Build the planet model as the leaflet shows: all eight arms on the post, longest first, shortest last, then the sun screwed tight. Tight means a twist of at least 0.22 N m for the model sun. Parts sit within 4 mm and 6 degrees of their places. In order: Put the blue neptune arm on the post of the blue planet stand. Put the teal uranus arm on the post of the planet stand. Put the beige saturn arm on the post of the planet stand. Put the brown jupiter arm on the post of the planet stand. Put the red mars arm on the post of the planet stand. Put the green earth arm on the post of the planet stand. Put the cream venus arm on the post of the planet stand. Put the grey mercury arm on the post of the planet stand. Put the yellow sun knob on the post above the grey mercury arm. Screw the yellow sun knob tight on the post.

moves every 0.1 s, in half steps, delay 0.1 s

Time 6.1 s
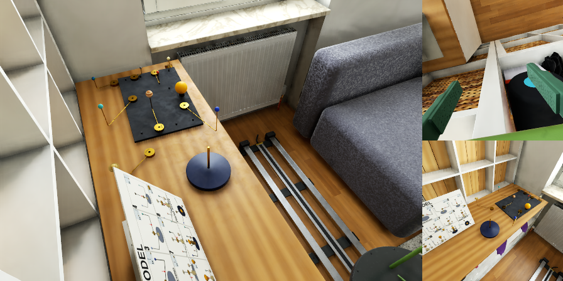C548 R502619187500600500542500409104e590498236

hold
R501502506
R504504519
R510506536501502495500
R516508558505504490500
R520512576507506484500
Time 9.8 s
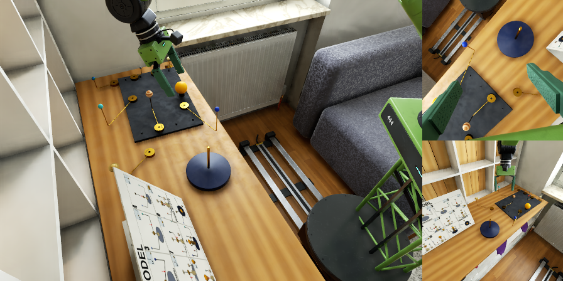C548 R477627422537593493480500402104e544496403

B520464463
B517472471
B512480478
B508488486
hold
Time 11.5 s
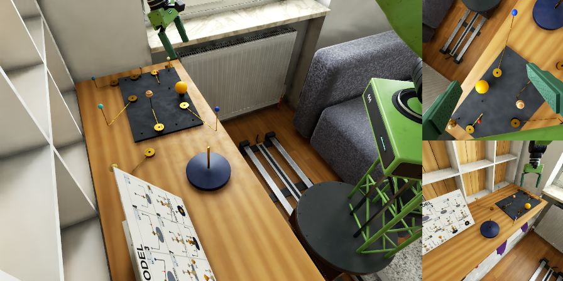C548 R477628466536593489471500404104e540496444

R503574505500476500500
R502572503500478500500
R501552502500484500500
R500534500500492500500
R501514502
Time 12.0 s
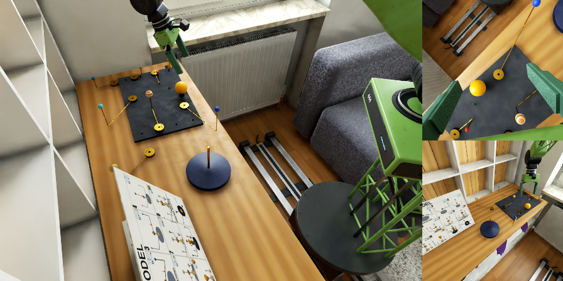C548 R478644468537593495488500401104e533505445

hold
R500500500
hold
hold
R500508500e499508498
R500522500e499522498
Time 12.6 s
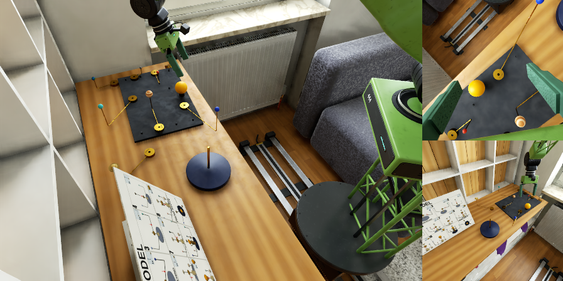C548 R478647468537593496490500401104e532506445

R500536500e500536500
R500546500e497544499
R500552500e496548500
R500550500e496546500
R500540500e500540500
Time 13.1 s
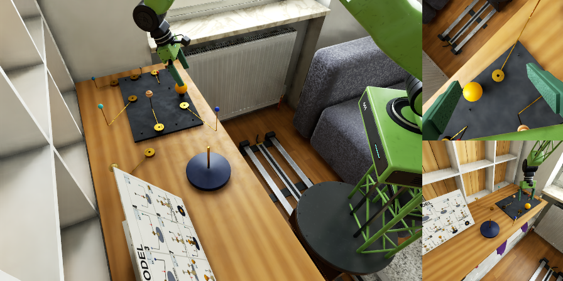C548 R478659468537593496490500401104e531516445

R500538500e500540500
R500540500e500540500
R500540500e500540500
R500538500e500540500
R500538500e500540500
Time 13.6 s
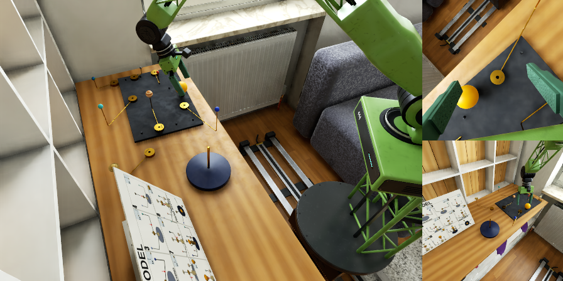C548 R478668468537593496490500401104e531527445

R500538500e502540499
R500530500e505536497
R500516500
hold
hold
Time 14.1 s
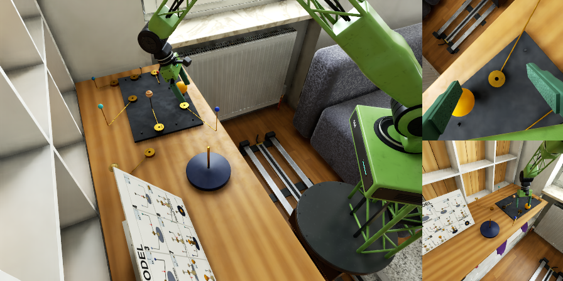C548 R478677468537593496490500401104e532536445

hold
hold
R500502500500500500460
R500514500500500500460
R500530500500500500460
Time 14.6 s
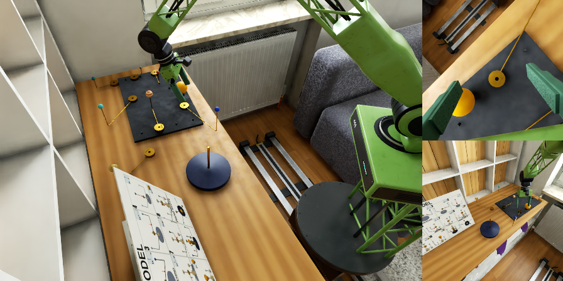C548 R478677468537593496490500401099e532536445

R500554500500500500460
R502572499502500499466
R500572500
R499560498
R500542500
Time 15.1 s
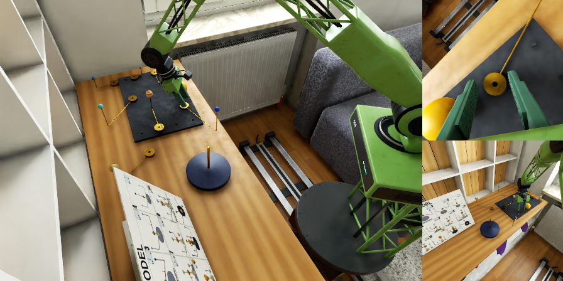C548 R478691467538592497490501401046e526545447

R500528500
R500512500
hold
hold
R500502500500500500460
R500502500500500500460
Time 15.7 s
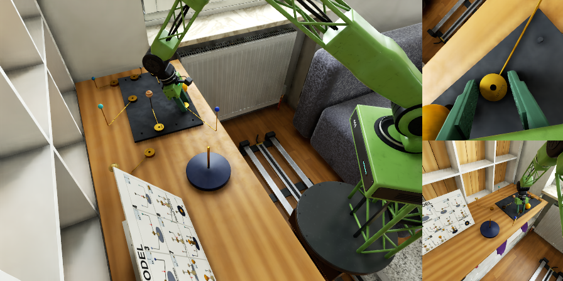C548 R478698467538593497490501401045e523549447

R500502500500500500460
R500500500500500500463
hold
hold
R500494500
R500482500
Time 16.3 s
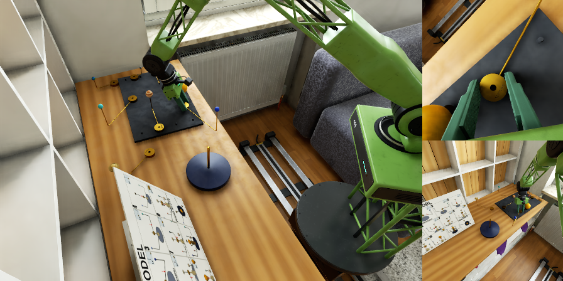C548 R478698467538593497490501401036e523549447

R500460500
R500436500500498500500
R501418495500494500500
R503406486500492500500
R507404473499488498500
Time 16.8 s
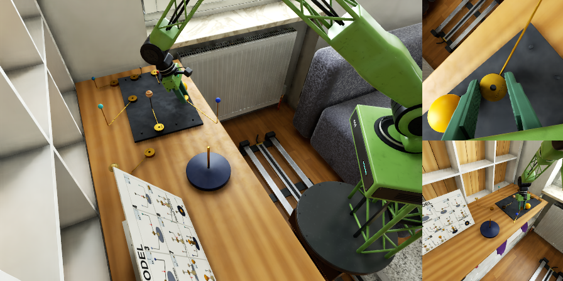C548 R478685467537593497492501400036e528540445

R512408458499486498500
R514420442500486500500
R520432428500488500500
R520448416499488498500
R523462409499486498500
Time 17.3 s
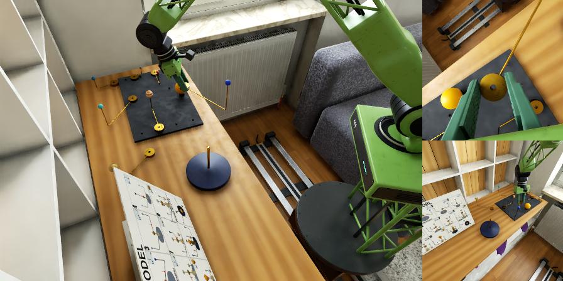C548 R482662454537593502504500400036e539523433

R523474407500486500500
R524482404500486500500
R525490401499486498500
R524496400499488498500
R525498401500488500500
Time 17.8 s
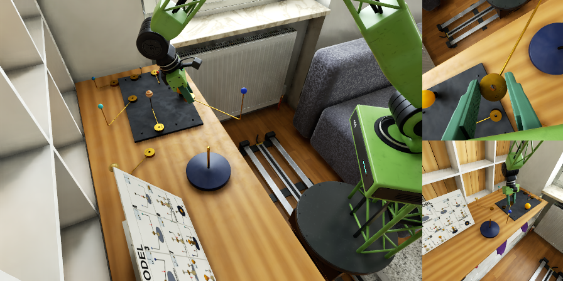C548 R487656431537593507516501401036e545514415

R525500401500486500500
R523500402499486498500
R523500402497486499500
R523498407498488501500
R523498414500492500500
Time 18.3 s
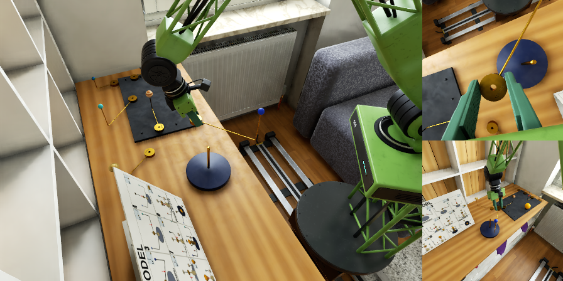C548 R494656404536592511528501404036e548511397

R515500432499494498500
R509500457
R507498477
hold
hold
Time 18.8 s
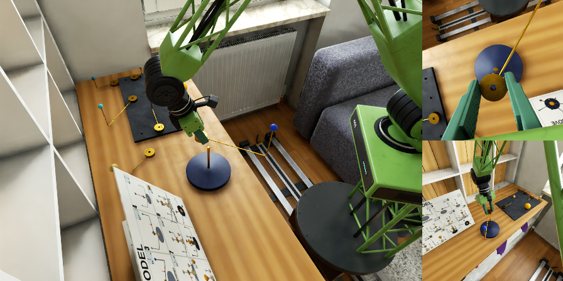C548 R498655385536593513534500406036e551509387

hold
R511510503
R525522506
R527532507
R522534505
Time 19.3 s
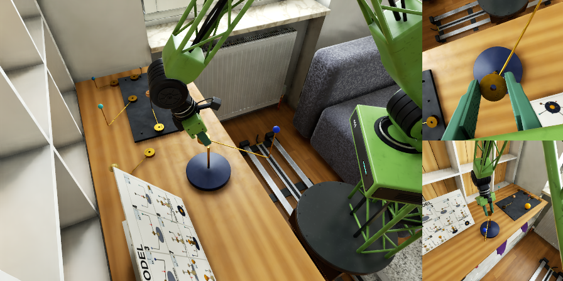C548 R501658386536593513534500406036e551509387

R511530503
R503522501
R500518500
R500516500
R500514500
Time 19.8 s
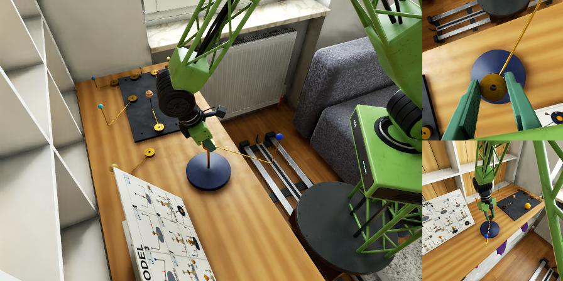C548 R504665386536593513534500406036e547512387

R500512500
hold
hold
R500500500
hold
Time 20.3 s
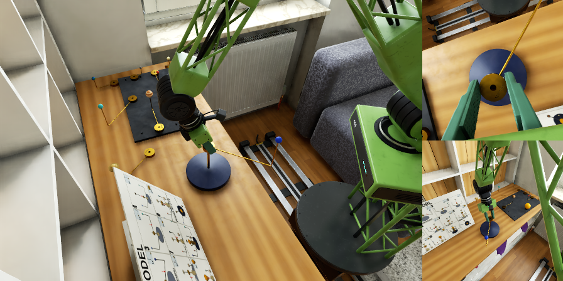C548 R504668386536593513534500406036e546514387

R500504500
R500520500
R500542500
R498568501
R498582501
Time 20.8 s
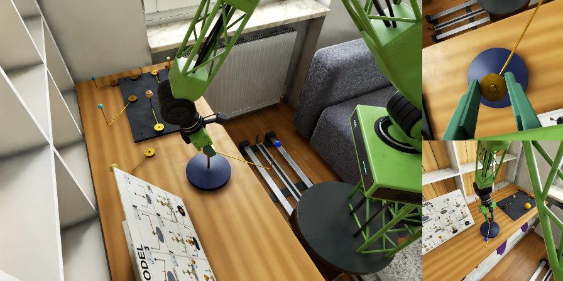C548 R504673386536592513534500406036e543516386

R500584500
R500572500501500502500
R500552500
R500530500
R500512500
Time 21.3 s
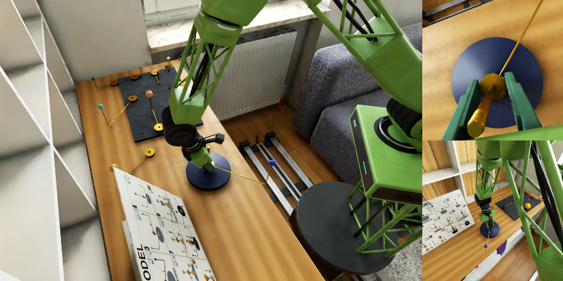C548 R504693386536593513534500406036e531530385

hold
hold
R500502500500500500514
R500502500500500500509
hold
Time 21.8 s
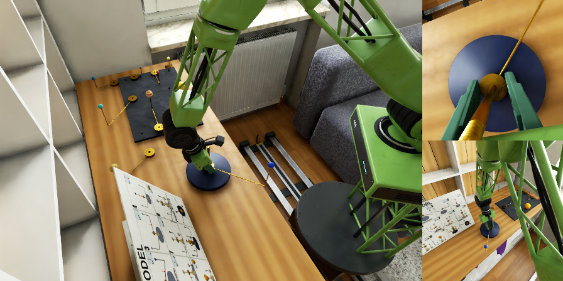C548 R504694387535593513534500406040e530531385

R502502499
hold
hold
R500488500
R500472500
R500448500
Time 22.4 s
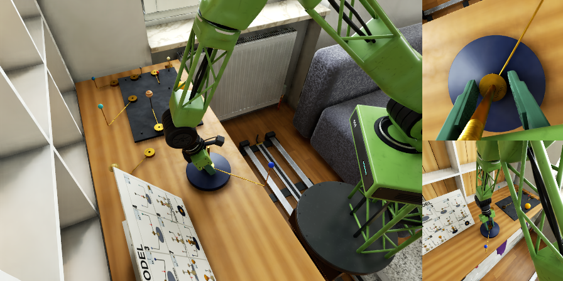C548 R504694386535593513534500406045e531530385

R500426500
R499406503
R495400508
R480406521
R465416539500498500500
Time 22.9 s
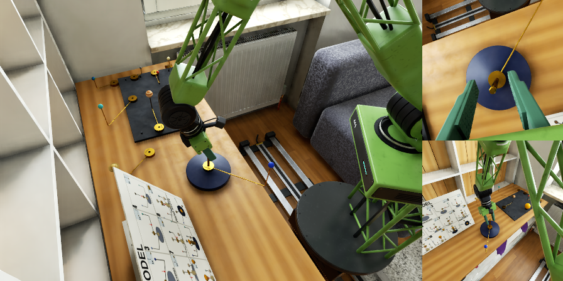C548 R503672387535593513534500406045e543516387

R450434556
R440454567499498498500
R431474576499496498500
R429484580
R429494580503498501500
